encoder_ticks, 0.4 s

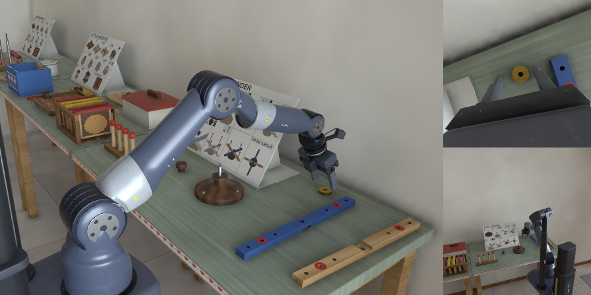R joints 14 58 48 0 48 0, 745 -170 39, 42 -10 -90, -24 -97 0, 66. Torso joints 391. Base. Camera -358 -704 625, 70 60 -38, 66 -75 3
2208,2709,2595,2051,2593,2042,66,391,0,0,2048

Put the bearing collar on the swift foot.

2213,2718,2608,2054,2572,2035,58,391,0,0,2048
